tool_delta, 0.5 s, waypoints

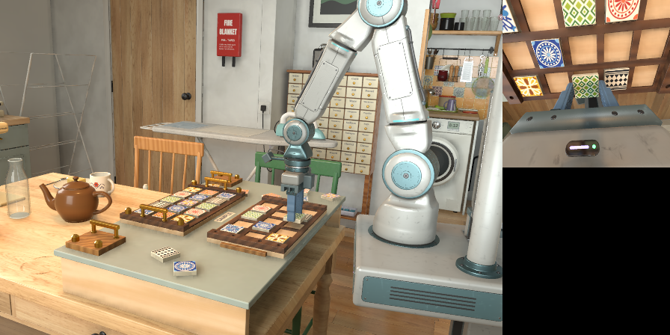R 132 397 1153, 1 100 0, 41 0 91, 47. Base. Camera 556, 1 23 97, 100 -4 0

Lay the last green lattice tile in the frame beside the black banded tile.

R500500513501500500497 B500500500
